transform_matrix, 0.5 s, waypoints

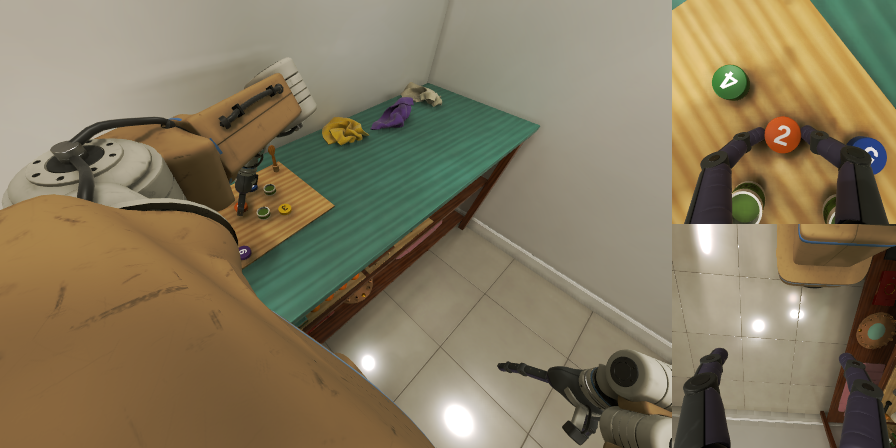R 407 -199 -24, 0 0 -100, 0 100 0, 126, tips 0 -74 146, 0 74 147. L 200 665 25, -31 20 -93, 54 84 0, 39, tips 0 27 146, 0 -29 147. Base. Head 48 51. Camera 70 59 596, 42 47 -78, 74 -67 0
right matrix: -1.000 0.000 -0.002 0.407 0.000 1.000 -0.001 -0.199 0.002 -0.001 -1.000 -0.024; gripper: 0.126; thumb: 0.000 -0.074 0.146; index: 0.000 0.074 0.147
left matrix: -0.781 0.545 -0.305 0.200 0.507 0.839 0.199 0.665 0.364 0.001 -0.931 0.025; gripper: 0.039; thumb: 0.000 0.027 0.146; index: 0.000 -0.029 0.147
base: 0.000 0.000 0.000
head: 0.837 0.890

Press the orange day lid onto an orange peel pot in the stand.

right matrix: -1.000 -0.001 -0.001 0.407 -0.001 1.000 0.000 -0.199 0.001 0.000 -1.000 -0.023
left matrix: -0.781 0.545 -0.305 0.197 0.507 0.839 0.199 0.665 0.364 0.001 -0.931 0.056; gripper: 0.023; thumb: 0.000 0.021 0.144; index: 0.000 -0.018 0.144
head: 0.836 0.890
